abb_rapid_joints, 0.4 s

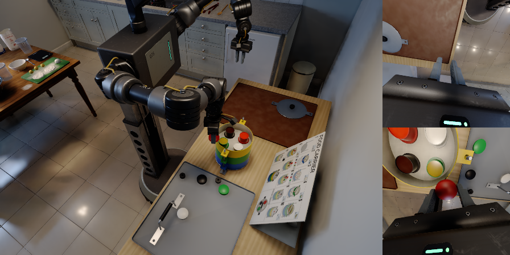R joints 102 19 -112 117 -69 3 -9, 445 -139 216, 0 0 -100, 26 -97 0, 51. L joints 129 58 -131 128 -73 11 -125, 404 395 292, 0 0 -100, -99 16 0, 22. Torso joints 881. Base. Camera 669 -748 1013, -33 58 -75, 91 42 -7
T_ROB_R: MoveAbsJ [102.3,19.3,-111.7,117.3,-69.3,2.6,-8.7], vmax, fine, tool0;
T_ROB_R: g_MoveTo 50.7;
T_ROB_L: MoveAbsJ [128.7,58.0,-131.1,127.9,-72.8,11.0,-124.6], vmax, fine, tool0;
T_ROB_L: g_MoveTo 21.7;
Set_torso [881.3];
Set_base [0.0,0.0,0.0];

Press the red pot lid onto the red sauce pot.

T_ROB_R: MoveAbsJ [105.2,7.6,-113.4,94.5,-67.6,13.4,-25.8], vmax, fine, tool0;
T_ROB_R: g_MoveTo 41.1;
T_ROB_L: MoveAbsJ [128.8,58.0,-131.0,127.8,-72.9,11.3,-124.7], vmax, fine, tool0;
Set_torso [880.0];
